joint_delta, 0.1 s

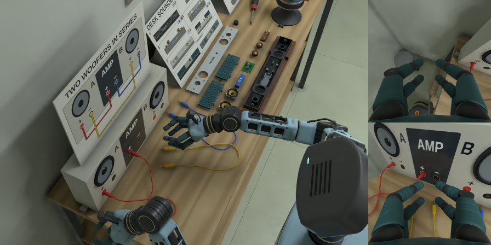R joints 2 45 -12 102 69 -29 63, 575 -257 115, 79 45 -42, 50 -86 1, 21, tips 19 -19 131, 19 19 131, -19 19 131, -19 -19 131. L joints 19 -7 -23 114 150 102 -56, 534 153 197, 61 28 -74, 42 -91 0, 22, tips 19 19 131, 19 -20 131, -19 -19 131, -19 19 131. Torso joints 728. Base. Camera 142 387 1266, 29 -50 -81, -87 -49 -1

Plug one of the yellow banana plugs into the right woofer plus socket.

R512471470420547540421501t500500500i500500500m500500500r500500500 L500500500500500500500499t500501500i500500500m500500500r500500500 B500500500
